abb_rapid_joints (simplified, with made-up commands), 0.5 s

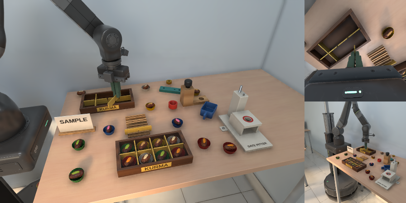R joints -25 37 106 0 37 -33, 449 109 878, 0 0 -100, 85 -52 0, 2. Torso joints 464. Base. Camera 475 -540 1286, 15 80 -58, 98 -20 -2
MoveAbsJ [-25.0,36.8,105.7,-0.4,37.4,-33.1], v10, fine, tool0;
g_MoveTo 1.8;
Set_torso [463.6];
Set_base [0.0,0.0,0.0];

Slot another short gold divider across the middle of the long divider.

MoveAbsJ [-33.0,35.9,107.8,0.0,36.0,-46.1], v150, fine, tool0;
g_MoveTo 0.0;
Set_base [0.1,0.0,0.0];
